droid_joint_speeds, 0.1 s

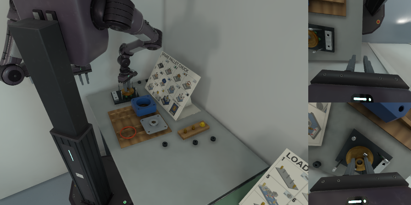R joints 55 10 -99 65 -61 -26 61, 413 -17 814, 0 -1 -100, -99 16 0, 27. L joints -40 8 -10 129 0 -88 57, 248 184 922, 0 0 -100, -71 71 0, 23. Torso joints 900. Base. Camera -604 -623 1590, 73 29 -61, 36 -93 -2

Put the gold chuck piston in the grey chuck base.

[-0.01, 0.01, 0.00, -0.03, 0.05, 0.04, -0.05, 0.62, 0.01, -0.01, 0.00, -0.01, 0.00, -0.01, 0.00, 0.79, 0.000, 0.000, 0.000, 0.00]
